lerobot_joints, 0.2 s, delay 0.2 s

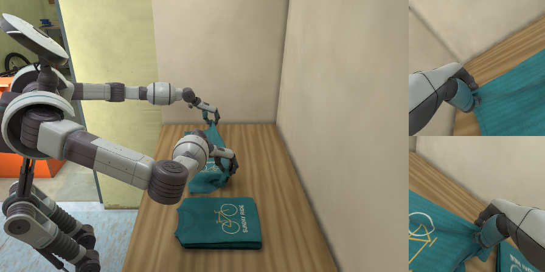R joints 91 46 -90 103 26 -74 89, 792 -202 92, 15 -5 -99, 94 -32 16, 2, tips 24 50 152, 31 72 155, 5 72 154. L joints 84 39 -67 58 75 -38 -6, 971 328 77, 14 -5 -99, -93 33 -15, 2, tips 22 -51 152, 30 -73 155, 6 -72 154. Torso joints 498. Base. Camera 163 -1316 994, 36 80 -48, 91 -42 -1
{"right_j1.pos": 90.5, "right_j2.pos": 45.5, "right_j3.pos": -89.6, "right_j4.pos": 103.0, "right_j5.pos": 26.0, "right_j6.pos": -73.9, "right_j7.pos": 89.0, "right_grip.pos": 1, "right_thumb_x.pos": 23.6, "right_thumb_y.pos": 49.9, "right_thumb_z.pos": 152.0, "right_index_x.pos": 31.4, "right_index_y.pos": 72.1, "right_index_z.pos": 154.7, "right_middle_x.pos": 5.3, "right_middle_y.pos": 71.9, "right_middle_z.pos": 154.4, "left_j1.pos": 83.9, "left_j2.pos": 38.8, "left_j3.pos": -67.2, "left_j4.pos": 57.6, "left_j5.pos": 74.7, "left_j6.pos": -38.2, "left_j7.pos": -6.2, "left_grip.pos": 1, "left_thumb_x.pos": 21.9, "left_thumb_y.pos": -50.7, "left_thumb_z.pos": 151.5, "left_index_x.pos": 29.6, "left_index_y.pos": -73.4, "left_index_z.pos": 154.6, "left_middle_x.pos": 5.8, "left_middle_y.pos": -71.9, "left_middle_z.pos": 153.6, "t1.pos": 498.1, "forward.pos": 0.0, "left.pos": 0.0, "turn_left.pos": 0.0}

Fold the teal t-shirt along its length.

{"right_j1.pos": 89.3, "right_j2.pos": 44.1, "right_j3.pos": -90.8, "right_j4.pos": 98.5, "right_j5.pos": 24.7, "right_j6.pos": -70.2, "right_j7.pos": 89.3, "right_grip.pos": 0, "right_thumb_x.pos": 24.6, "right_thumb_y.pos": 75.9, "right_thumb_z.pos": 140.9, "right_index_x.pos": 29.5, "right_index_y.pos": 52.2, "right_index_z.pos": 146.5, "right_middle_x.pos": 6.1, "right_middle_y.pos": 62.2, "right_middle_z.pos": 150.0, "left_j1.pos": 83.4, "left_j2.pos": 35.6, "left_j3.pos": -67.3, "left_j4.pos": 52.9, "left_j5.pos": 74.0, "left_j6.pos": -36.4, "left_j7.pos": -7.2, "left_grip.pos": 0, "left_thumb_x.pos": 24.5, "left_thumb_y.pos": -74.9, "left_thumb_z.pos": 141.0, "left_index_x.pos": 29.6, "left_index_y.pos": -53.4, "left_index_z.pos": 146.5, "left_middle_x.pos": 6.2, "left_middle_y.pos": -63.9, "left_middle_z.pos": 150.0, "t1.pos": 498.7, "forward.pos": 0.0, "left.pos": 0.1, "turn_left.pos": 0.0}
